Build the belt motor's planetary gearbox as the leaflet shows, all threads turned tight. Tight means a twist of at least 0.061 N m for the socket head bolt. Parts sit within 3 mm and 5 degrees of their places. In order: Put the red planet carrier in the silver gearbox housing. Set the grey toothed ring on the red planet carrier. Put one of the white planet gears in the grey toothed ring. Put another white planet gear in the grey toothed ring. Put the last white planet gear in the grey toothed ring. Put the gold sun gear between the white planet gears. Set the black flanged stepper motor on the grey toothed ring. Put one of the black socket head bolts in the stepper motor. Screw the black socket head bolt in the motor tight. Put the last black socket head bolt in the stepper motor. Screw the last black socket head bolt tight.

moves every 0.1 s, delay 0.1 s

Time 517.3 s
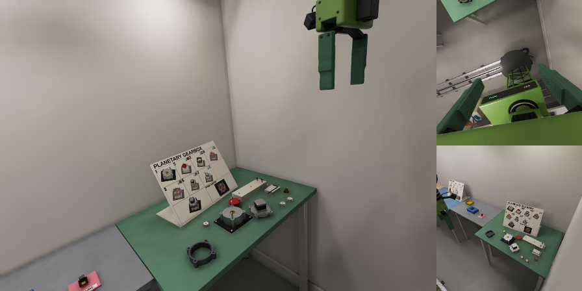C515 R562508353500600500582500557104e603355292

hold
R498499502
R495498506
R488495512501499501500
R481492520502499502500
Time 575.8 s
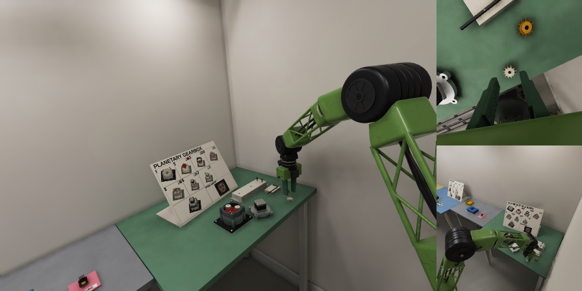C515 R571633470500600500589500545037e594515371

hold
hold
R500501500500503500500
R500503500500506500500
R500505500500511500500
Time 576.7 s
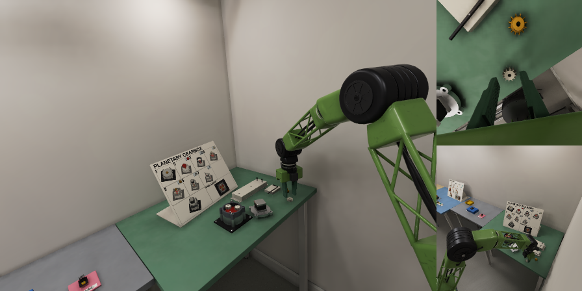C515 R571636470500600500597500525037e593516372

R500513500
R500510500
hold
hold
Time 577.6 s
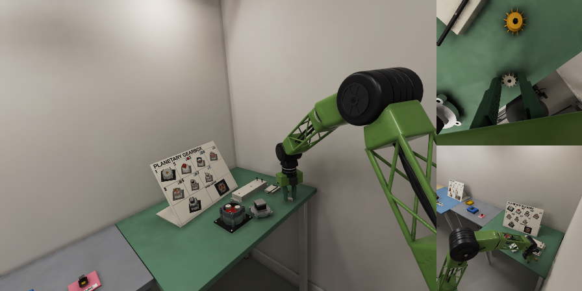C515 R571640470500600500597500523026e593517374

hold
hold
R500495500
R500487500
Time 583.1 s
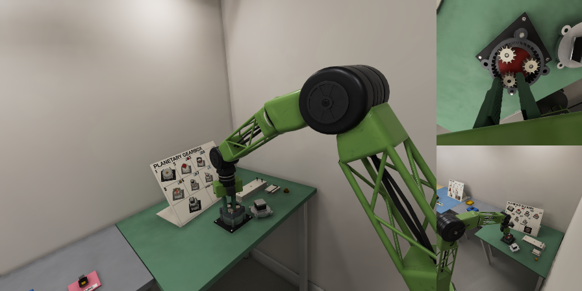C515 R499627437499600500595501532025e562513354

hold
R500499500
R500491500
R500483500
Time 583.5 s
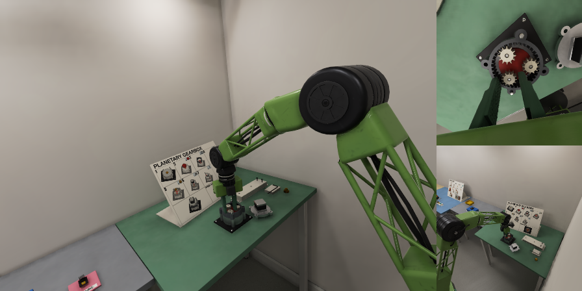C515 R499627437499600500595501532032e562513353

R500479499
R500482500
R500489500
hold
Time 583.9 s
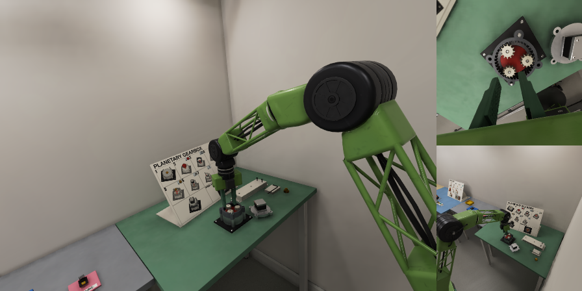C515 R499619437499600500595501532032e563512351

R500500500
hold
B500500499
B500500489
B500500474
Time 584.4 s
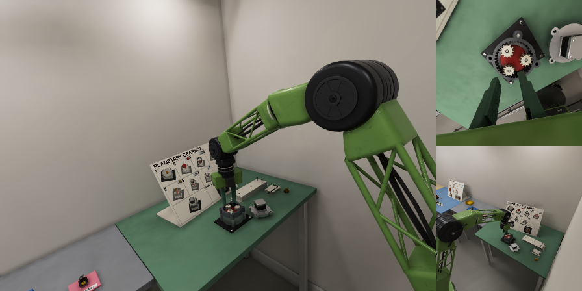C515 R501618438499600500595501531032e564512351

B500500462
B500500463
B500500477
hold
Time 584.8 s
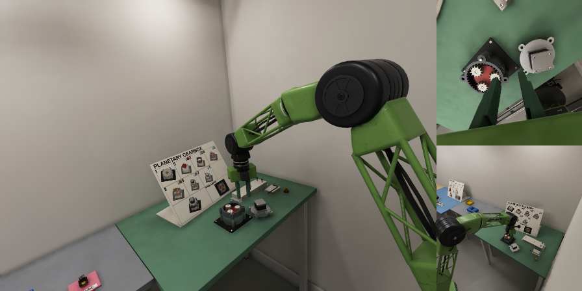C515 R517618449499600500597501522032e571512356

hold
hold
hold
hold
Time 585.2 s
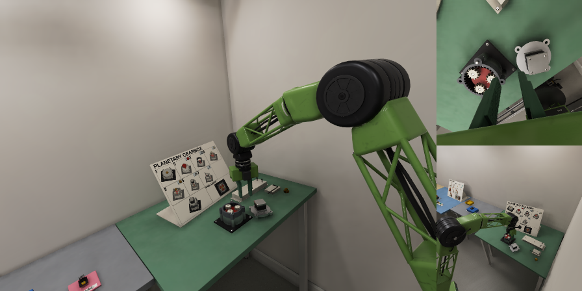C515 R517618449499600500598501522032e572512356

R508500506500499500505
R517500513500498500500
R528500522500496500500
R536500528500495500500
R543500533500495500500
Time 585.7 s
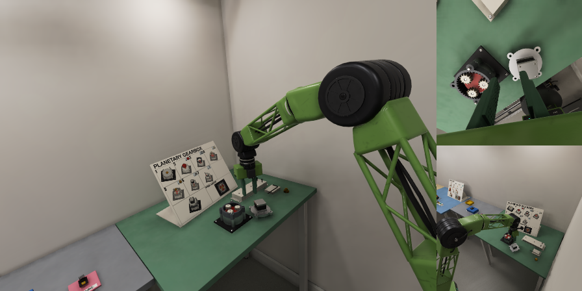C515 R526618456499600500597501526037e577513361

R545500534500495500500
R546502535500494499500
R546504535501494499500
R545507534501494499500
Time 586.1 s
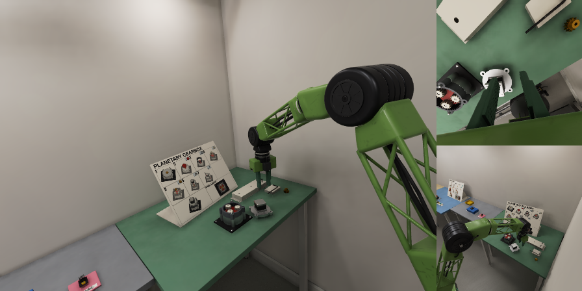C515 R543618468499600499594501533037e582515367

R545507534501495500500
R544509534500495500500
R542510533500495499500
R533515525500495499500
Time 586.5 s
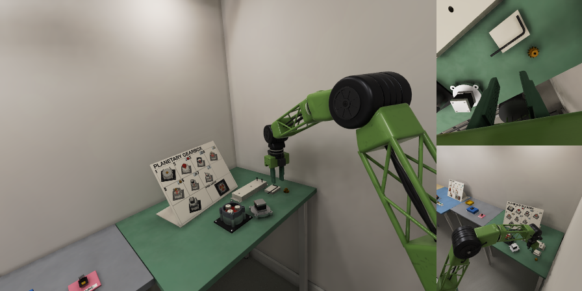C515 R563621483499600500591501541037e590519377

R523521517
R512523509501499500500
R503521503
R500512500
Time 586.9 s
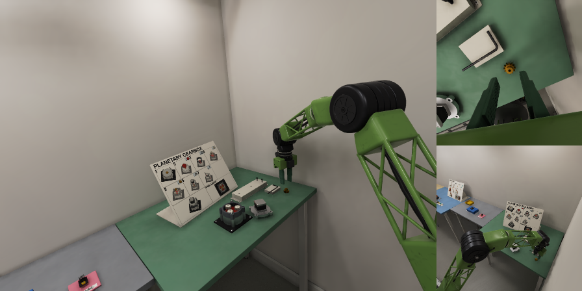C515 R574629491500600500589500545037e594524385

hold
R500499500
hold
hold
